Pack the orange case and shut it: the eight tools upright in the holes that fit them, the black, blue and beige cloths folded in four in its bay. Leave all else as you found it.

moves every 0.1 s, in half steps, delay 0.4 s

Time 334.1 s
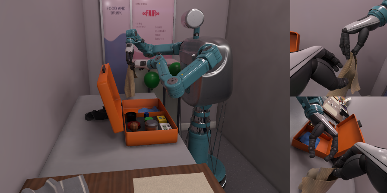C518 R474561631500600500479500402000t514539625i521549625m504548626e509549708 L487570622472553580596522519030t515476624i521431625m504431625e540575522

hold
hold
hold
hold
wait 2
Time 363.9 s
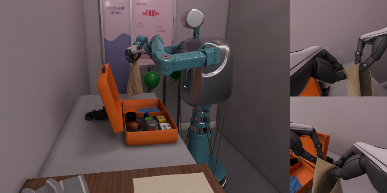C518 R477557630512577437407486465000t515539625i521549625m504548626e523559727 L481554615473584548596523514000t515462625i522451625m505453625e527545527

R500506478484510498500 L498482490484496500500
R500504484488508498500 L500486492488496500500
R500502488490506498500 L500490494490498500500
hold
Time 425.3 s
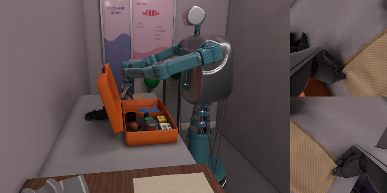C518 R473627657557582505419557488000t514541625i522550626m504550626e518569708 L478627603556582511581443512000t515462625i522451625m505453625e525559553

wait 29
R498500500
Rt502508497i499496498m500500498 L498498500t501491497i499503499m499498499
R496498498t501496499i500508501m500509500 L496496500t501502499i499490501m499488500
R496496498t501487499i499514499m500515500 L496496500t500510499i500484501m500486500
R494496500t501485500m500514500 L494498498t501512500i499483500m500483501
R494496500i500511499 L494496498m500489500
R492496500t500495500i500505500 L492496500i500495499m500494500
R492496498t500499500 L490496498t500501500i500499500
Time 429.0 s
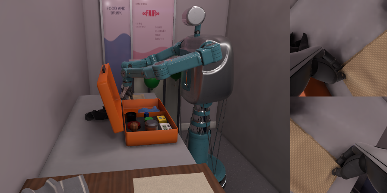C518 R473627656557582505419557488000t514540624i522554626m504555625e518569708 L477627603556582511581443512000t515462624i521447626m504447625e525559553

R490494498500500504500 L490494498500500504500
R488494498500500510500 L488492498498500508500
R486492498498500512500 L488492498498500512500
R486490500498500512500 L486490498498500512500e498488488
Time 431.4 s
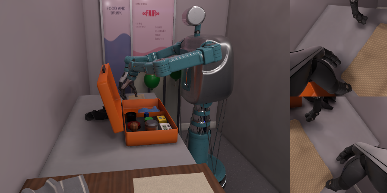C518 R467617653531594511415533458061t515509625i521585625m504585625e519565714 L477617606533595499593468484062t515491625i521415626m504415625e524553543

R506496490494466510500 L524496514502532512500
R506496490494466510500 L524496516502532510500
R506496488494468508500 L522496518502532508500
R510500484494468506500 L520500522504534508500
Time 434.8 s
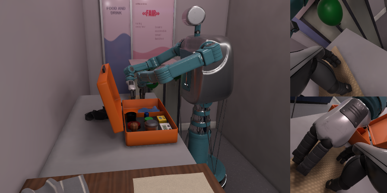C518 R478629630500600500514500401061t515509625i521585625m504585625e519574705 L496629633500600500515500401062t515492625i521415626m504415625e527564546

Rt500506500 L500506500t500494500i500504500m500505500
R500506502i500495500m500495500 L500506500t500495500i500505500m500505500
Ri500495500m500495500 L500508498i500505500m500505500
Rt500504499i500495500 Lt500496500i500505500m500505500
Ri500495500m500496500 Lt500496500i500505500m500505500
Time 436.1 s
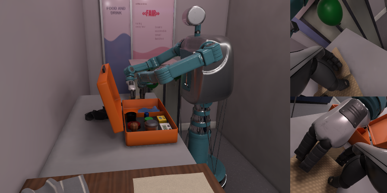C518 R478629630500600500514500401037t515519624i521570625m504572625e520574705 L496629634500600500515500401036t515480625i521428626m504429625e527564547

Rt500504500i500495500m500496500 Lt500494500i500506500m500505500
Rt500505500i500495500m500496500 Lt500494500i500506500m500505500
R500508502t500505500i500495500m500496500 Lt500494500i500506500m500505500
Rt500505500i500495500m500496501 Lt500494500i500506500m500505500
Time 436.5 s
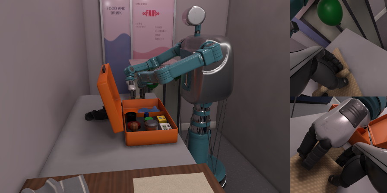C518 R478629630500600500514500401028t515522624i521565625m504567625e520574705 L496629634500600500515500401025t515475625i521435626m504435625e527564547

Rt500505500i500494500m500496501 Lt500494500i500507500m500505500
R500506502t500505500i500494500m500496500 Lt500494500i500507500m500505500
Rt500505500i500494500m500495500 L500508496t500493500i500507499m500506500
Rt500505500i500494499m500495500 Lt500493499i500507498m500506500
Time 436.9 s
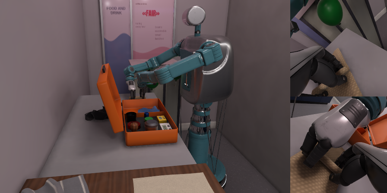C518 R478629630500600500514500401018t515527624i521559626m504562625e520574705 L496629634500600500515500401012t515468625i521442626m504441625e527564547

Rt500505500i500493498m500495500 Lt500496499i500506498m500506499
Rt500506500m500495500 L500508498t501492498m500502499
R500508500t500502500m500495500 Lt501487497i499507498m500503498
Ri500499500m500495500 L500506496t502483495i499510496m500504497
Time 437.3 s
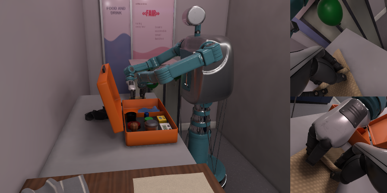C518 R478629630500600500514500401008t515531625i521553626m504556625e520574705 L497629634500600500515500401003t515465626i521448626m504446626e527564547

Rt500504499 Lt502483495
R500506502t500510498i499497499m500499499
Rt500515496i499494498m500498498 Lt502482495m501505498
Rt501517495i499492497m500497497 L500508498
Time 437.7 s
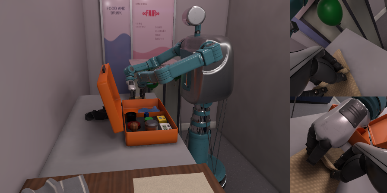C518 R478629630500600500514500401004t515532626i521550625m504551626e520574705 L497629634500600500515500401001t515464626i521449626m504447626e527564547

Rm500496498 Li498509497
L500506498
Li498510496
R500508502 Li499511496
hold
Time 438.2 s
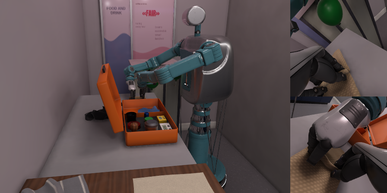C518 R478629630500600500514500401001t515534625i521550625m504551625e520574705 L496629633500600500515500401001t515465626i522450625m504447626e527564547

hold
R500506500 L500508498
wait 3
R500508502 L500506498
hold
hold
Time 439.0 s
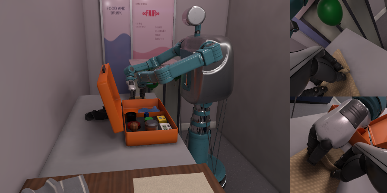C518 R478629630500600500514500401001t515534625i521549625m504551625e520574705 L496629633500600500515500401001t515464626i522449626m504447626e527564547

R500506502
hold
hold
L502508498
R498508500
hold
L500506498
R500506502
L500508500
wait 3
L500506498
R500508502
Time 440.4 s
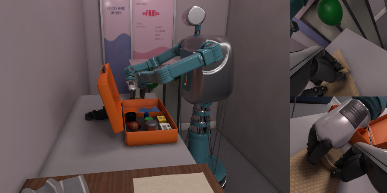C518 R478629630500600500514500401001t516534625i521549625m504551626e520574705 L496629633500600500515500401001t515464626i522449626m504447626e527564547

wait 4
R500494502 L500494498
R500480502 L500480498
R498464500 L500464500
R498452498 L502452500502502500500
R500446498 L502448500
R500446500 L500446500
R498444502500498500500 L500446500
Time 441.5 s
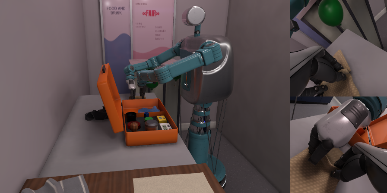C518 R478626631500600500514500401000t516535625i521549625m504550625e519573706 L496626633500600500515500401001t515464626i522449626m504447626e527563546

R498444500 L500444500500500498500
R500444500 L500444500e490464496
R500446500 L500444500
R500448500 L500448500
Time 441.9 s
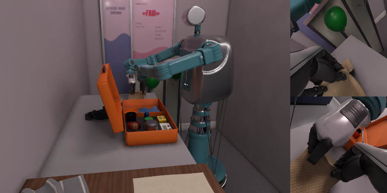C518 R478615631500600500514500401000t516535625i521550625m504550625e518569707 L496615633500600500514500401001t515464626i522449626m504447626e526558544

R500450498 L500452500
R500458500 L500458500
R498464500 L500464500
R498472500e494482502 L500474500
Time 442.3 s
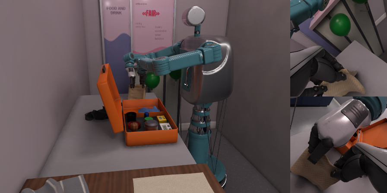C518 R478603631500600500515500401000t516535625i521550625m504550625e516565708 L496603633500600500514500401001t515464626i522449626m504447626e524551543

R500480500 L500480500
R500490500 L500488500
hold
hold
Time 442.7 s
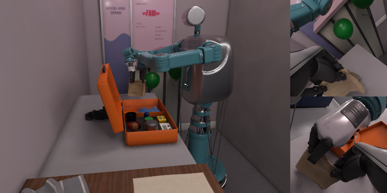C518 R478594631500600500515500401000t516535625i521550625m504550625e514561708 L496594633501600500514500401001t515464626i522449626m504447626e523547542

R500500500
hold
hold
hold
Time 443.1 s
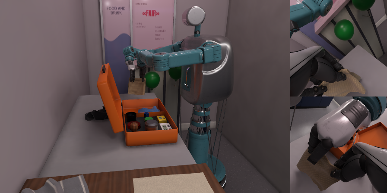C518 R478592631500600500515500401000t516535625i521550625m504550625e513559708 L496592633501600500514500401001t515464626i522449626m504447626e523545542

hold
hold
hold
hold
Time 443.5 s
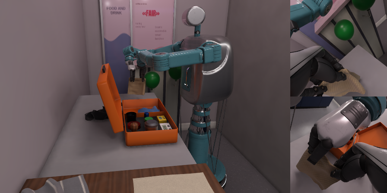C518 R478592630500600500515500401000t516535625i521550625m504550625e513559708 L496592633501600500514500401001t515464626i522449626m504447626e523545542

hold
hold
hold
hold
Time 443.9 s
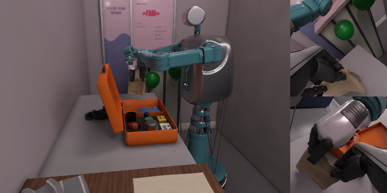C518 R478592631500600500515500401000t516535625i521550625m504550625e514559708 L496592633501600500514500401001t515464626i522449626m504447626e523545542

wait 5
B500501500
B503509500
B507522500
L498500494500500500500 B511535500
B513540500
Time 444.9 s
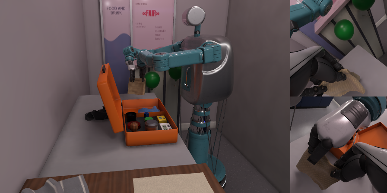C518 R478592631500600500515500401000t516535625i521550625m504550625e514559708 L496592633501600500514500401001t515464626i522449626m504447626e523545542

B512536500
B508524500
L502500506
hold
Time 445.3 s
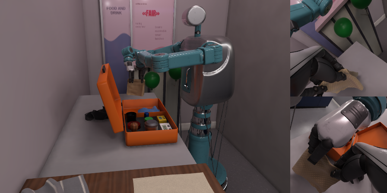C518 R476592619500600500515500401000t516535625i521550625m504550625e512559699 L494592621501600500514500401001t515464626i522449626m504447626e521545533

hold
hold
hold
hold
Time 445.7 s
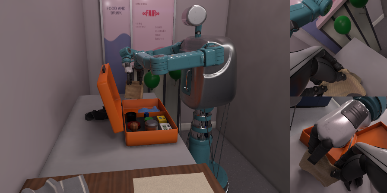C518 R474592609500600501515501401000t516535625i521550625m504550625e510559687 L493592612501600500514500401001t515464626i522449626m504447626e519545521

hold
hold
hold
hold
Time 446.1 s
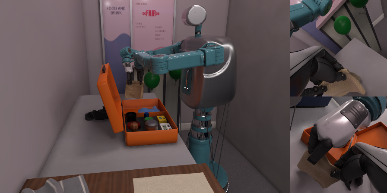C518 R475592610500600500515500401000t516535625i521550625m504550625e510559688 L493592613501600500514500401001t515464626i522449626m504447626e520545522

hold
hold
hold
hold
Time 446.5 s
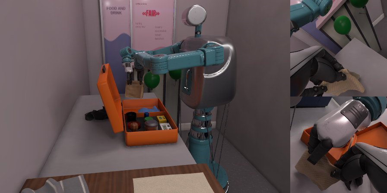C518 R475592610500600500515500401000t516535625i521550625m504550625e510559688 L493592613501600500514500401001t515464626i522449626m504447626e520545522

hold
hold
hold
hold
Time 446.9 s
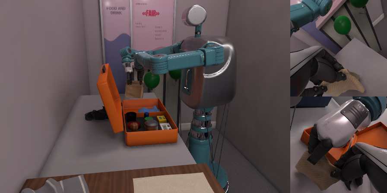C518 R475592610500600500515500401000t516535625i521550625m504550625e510559688 L493592613501600500514500401001t515464626i522449626m504447626e520545522

hold
hold
hold
R498506492 L498506492
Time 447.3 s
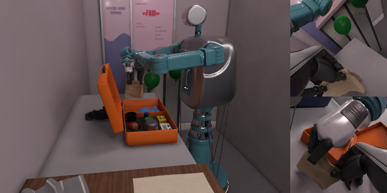C518 R475592610500600500515500401000t516535625i521550625m504550625e510559688 L493592613501600500514500401001t515464626i522449626m504447626e520545522

R496510482 L496512482
R494516472 L494516472
R494520466 L494518466
R494520464 L494520464
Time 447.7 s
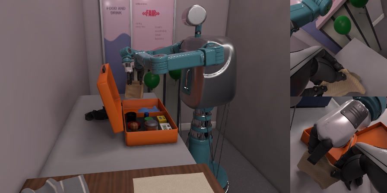C518 R474592610500600500515500401000t516535625i521550625m504550625e510559688 L493592613501600500514500401001t515464626i522449626m504447626e520545522

R492520462 L494520462500500502500
R494520460 L494520460
R498518460 L496518460
R500518460498502502500 L500518460
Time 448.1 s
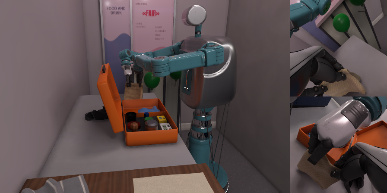C518 R473596604500600500515500401000t516535625i521550625m504550625e509561684 L492596607501600500514500401001t515464626i522449626m504447626e521547518

R500516458 L502516460
R500516458 L502516458
R502516458 L502516458e516500468
R504516460 L502516458
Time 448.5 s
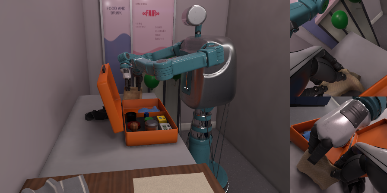C518 R472600596500600500515500401000t516535625i521550625m504550625e507563676 L491600598500600500514500401001t515464626i522449626m504447626e524550511

R504516460 L504516460
R504516458 L506516460
R504516458 L504516458
R506516460 L504516458
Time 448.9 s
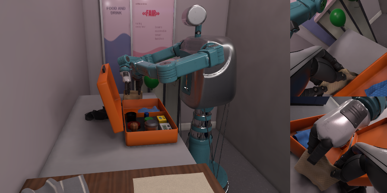C518 R473604587500600500514500401000t516535625i521550625m504550625e506564669 L491604589499600500514500401001t515464626i522449626m504447626e527551504

R506516460 L506518460
R506518460 L508518460
R506518460 L506518460
R506520462 L506522462
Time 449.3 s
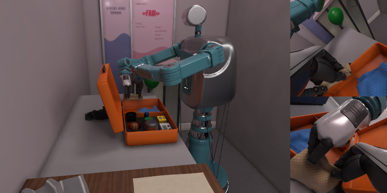C518 R473607578500600500514500401000t516535625i521550625m504550625e506565661 L492607581499600500514500401001t515464626i522449626m504447626e531553498

R506524464 L506524464
R504526464 L506526464
R504526466 L504526464
R506526464e506498464 L504526464
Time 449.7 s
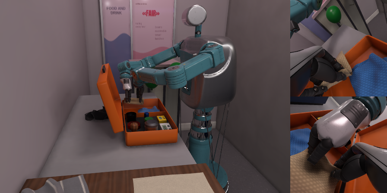C518 R475611569500600500514500401000t516535625i521550625m504550625e506567654 L493611572500600500514500401001t515464626i522449626m504447626e536555492

R506524464e506496462 L506524464
R506520464e506498460 L506522464
R506518464e506494460 L506518464
R504514468e504490464 L504514468
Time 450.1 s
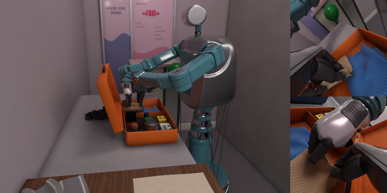C518 R476617562500600500514500401000t516535625i521550625m504550625e508568646 L494616564500600500514501401001t515464626i522449626m504447626e541557488

R504508474e502490472 L504510474
R504508480500500500500e504492476 L504510480
R502506484e504492480 L502506484
L502504490
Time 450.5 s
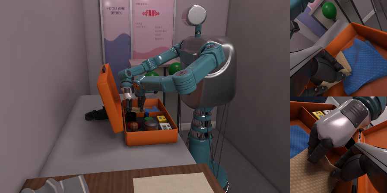C518 R477621554500600500514500401000t516535625i521549625m504550625e509567638 L495621557500600500514500401001t515464626i522449626m504447626e545558484

hold
R500500500
hold
hold
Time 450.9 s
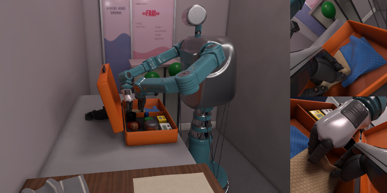C518 R478622550500600500514500401000t516535625i521549625m504550625e510565632 L496622553500600500514500401001t515464626i522449626m504447626e548559482

Ri499493497
Rt500509497i500499499m500502499 Lt501489496i499504498m500501498
Rt500499499i500510501m500511500 Lt501501498i500493500m500492499
Rt499492499i500510499m500515500 Lt500509498i500486500m500488499
Rt499489500i499515499m500515500 Lt501511499i500483499m500487500
Rm500509500
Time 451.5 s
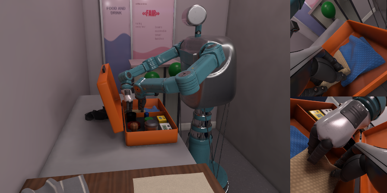C518 R478622550500600500514500401000t516535625i521550626m504550625e510565632 L496623552500600500514500401001t515464626i522449626m504447626e548559482

Rt500496500 Lt500504500i500494500m500496500
hold
hold
hold
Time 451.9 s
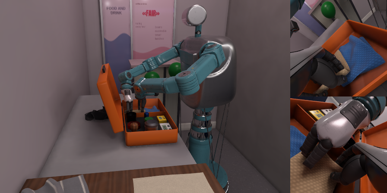C518 R478622550500600500514500401021t515528624i521563625m504566625e510565632 L496623552500600500514500401022t515472624i521436625m504435625e548559482

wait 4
R500498498 L500496498
R500482494 L500482494
R502464488e488470496 L502462488
R502444486e482456500 L504444486
R502432492e482456506 L504430488500498500500e506462484
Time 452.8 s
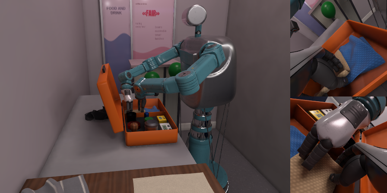C518 R478622550500600500514500401027t515526624i521568625m504568625e510565632 L496623552500600500514500401027t515474624i521432626m504432625e548559482

R502432506500502498500e482466522 L508428496500494498500e504462486
R502442524500504500500 L512430504502490494500e504464488
R500458548500508500500 L518438514502480490500e506474490
R498472568500512500500 L522446522504470488500e508476490
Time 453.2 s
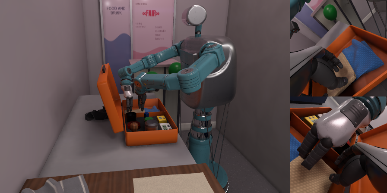C518 R478613547499600500514500401027t515526624i521568625m504568625e508559632 L497613550499600500514500401027t515474624i521432626m504432625e550555480

R500482578500514498500 L524450526504468488500
R498486580500514498500 L524452526506468488500
R494488574500514498500 L522458526508468486500
R488494566498514500500 L520466526508468486500
